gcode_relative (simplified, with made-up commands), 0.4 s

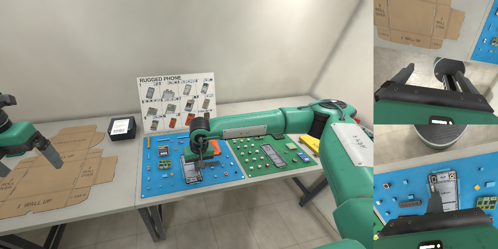R 496 -132 19, 0 0 -100, 0 100 0, 0. L 432 324 236, 0 0 -100, 0 -100 0, 110. Base. Camera 138 -16 550, 77 -15 -62, -19 -98 0

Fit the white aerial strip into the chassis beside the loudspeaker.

T1 G91 G1 X1.2 Y0.1 Z13.7 A-0.1 B0.1 C-0.2 S19.0
T2 G91 G1 X0.4 Y0.2 Z-0.2
